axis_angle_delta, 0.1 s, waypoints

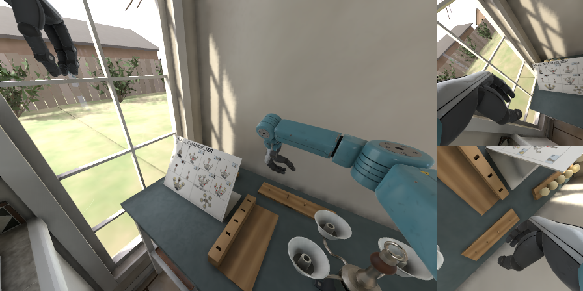R 545 -423 248, -39 -72 -57, 68 19 -71, 34, tips 15 22 125, 21 71 125, 4 71 125. L 542 176 615, 0 0 -100, -100 0 0, 30, tips 16 -24 124, 21 -69 125, 4 -69 125. Base. Head -16 28. Camera 162 -25 615, 85 -24 -47, -27 -96 0

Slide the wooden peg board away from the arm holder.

right position: 1.0 -2.2 -1.0; rotation: 0.15 -0.46 -0.87 24.6; gripper: 3.4; thumb: 0.0 0.0 0.0; index: 0.0 0.0 0.0; middle: 0.0 0.0 0.0
left position: -0.1 0.0 0.1; rotation: -0.44 0.22 0.87 0.4; thumb: 0.0 0.0 0.0; index: 0.1 0.1 0.0; middle: 0.0 0.0 0.0
base: 0.0 0.0 0.0
head: 0.1 0.0
